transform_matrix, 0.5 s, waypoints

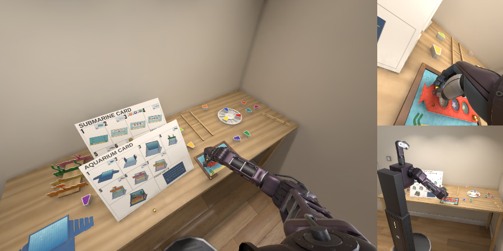R 511 -207 30, 0 2 -100, 100 9 0, 5, tips 11 29 105, 20 46 105, 5 48 105, -8 35 47, -18 35 43. Base. Camera 130 -19 724, 68 -14 -72, -21 -98 0
matrix: -0.087 0.996 0.003 0.511 0.996 0.087 0.017 -0.207 0.017 0.004 -1.000 0.030; gripper: 0.005; thumb: 0.011 0.029 0.105; index: 0.020 0.046 0.105; middle: 0.005 0.048 0.105; ring: -0.008 0.035 0.047; little: -0.018 0.035 0.043
base: 0.000 0.000 0.000

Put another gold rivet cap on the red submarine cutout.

matrix: -0.088 0.996 0.003 0.511 0.996 0.087 0.017 -0.206 0.017 0.004 -1.000 0.030; gripper: 0.024; thumb: 0.012 0.021 0.105; index: 0.020 0.057 0.105; middle: 0.005 0.058 0.105; ring: -0.008 0.034 0.052; little: -0.018 0.034 0.047
